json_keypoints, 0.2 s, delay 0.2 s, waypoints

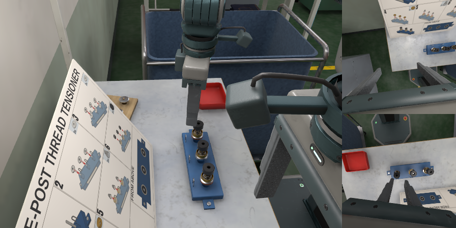R 540 34 115, 0 0 -100, 27 96 0, 38. L 505 404 245, 0 0 -100, 0 -100 0, 128. Base. Camera 656 531 555, -9 -75 -66, -99 10 2
{"right": {"points": [540.8, 33.2, 234.8, 532.7, 6.0, 114.7, 548.3, 61.6, 114.9]}, "left": {"points": [505.3, 404.0, 365.1, 505.1, 329.8, 245.2, 505.0, 477.8, 244.9]}, "base": [0.0, 0.0, 0.000]}

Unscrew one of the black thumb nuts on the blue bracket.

{"right": {"points": [534.6, 30.6, 230.3, 527.5, 2.8, 110.3, 542.5, 58.6, 110.4]}, "left": {"points": [504.5, 403.3, 365.6, 504.5, 329.2, 245.7, 504.4, 477.2, 245.6]}, "base": [0.5, 0.6, 0.000]}
